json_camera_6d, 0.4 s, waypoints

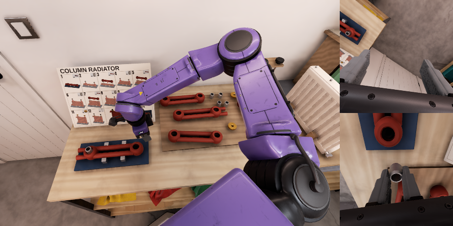R -97 93 658, 15 58 80, -27 -75 60, 24. L -540 87 229, 0 62 78, -84 43 -34, 94. Base. Head -33 52. Camera 694, 0 -62 -78
{"right": {"position": [-0.097, 0.093, 0.658], "rotation": [-0.950, 0.308, -0.048, -0.275, -0.754, 0.597], "gripper": 0.024}, "left": {"position": [-0.540, 0.087, 0.229], "rotation": [0.543, 0.659, -0.520, -0.839, 0.426, -0.338], "gripper": 0.094}, "base": [0.000, 0.000, 0.000], "head": [-0.574, 0.902]}

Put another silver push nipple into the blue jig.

{"right": {"position": [-0.142, 0.105, 0.646], "rotation": [-0.952, 0.301, -0.057, -0.275, -0.756, 0.594], "gripper": 0.013}, "left": {"position": [-0.540, 0.087, 0.229], "rotation": [0.543, 0.659, -0.520, -0.839, 0.426, -0.337], "gripper": 0.094}, "base": [0.000, 0.000, 0.000], "head": [-0.572, 0.901]}
